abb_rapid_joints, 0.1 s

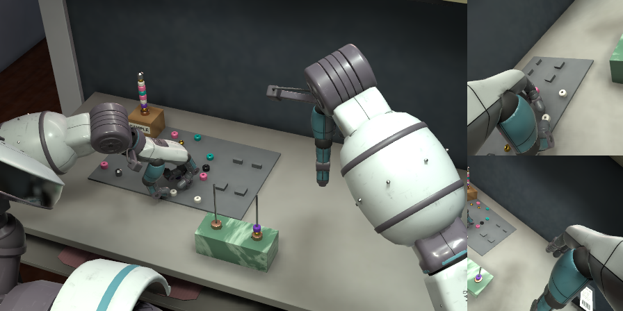R joints 97 78 -22 125 -99 97 -140, 590 -403 306, 0 0 -100, 100 0 0, 119, tips 21 -14 152, 30 130 154, 6 130 155. L joints 102 35 -69 111 54 -70 32, 738 -31 12, 2 -1 -100, -77 64 -2, 7, tips 24 -39 133, 26 -78 135, 9 -54 92. Torso joints 271. Base. Camera -407 -519 1071, 76 22 -61, 26 -96 -3
T_ROB_R: MoveAbsJ [96.7,77.8,-22.5,125.4,-98.6,97.4,-140.4], vmax, fine, tool0;
T_ROB_R: g_MoveTo 119.0;
T_ROB_R: Set_thumb [21.3,-13.6,151.9];
T_ROB_R: Set_index [29.9,129.6,153.6];
T_ROB_R: Set_middle [5.8,130.3,154.5];
T_ROB_L: MoveAbsJ [102.4,34.8,-68.6,110.9,54.1,-70.3,31.8], vmax, fine, tool0;
T_ROB_L: g_MoveTo 7.3;
T_ROB_L: Set_thumb [24.0,-38.7,133.0];
T_ROB_L: Set_index [26.3,-78.3,135.2];
T_ROB_L: Set_middle [8.8,-54.4,92.3];
Set_torso [271.1];
Set_base [0.0,0.0,0.0];

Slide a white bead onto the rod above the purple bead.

T_ROB_R: Set_thumb [21.2,-13.5,151.9];
T_ROB_R: Set_index [30.0,129.5,153.6];
T_ROB_L: MoveAbsJ [101.8,34.9,-68.8,110.9,53.4,-69.8,31.9], vmax, fine, tool0;
T_ROB_L: Set_thumb [23.9,-38.7,133.0];
T_ROB_L: Set_index [26.5,-78.9,135.2];
T_ROB_L: Set_middle [8.8,-54.5,92.5];
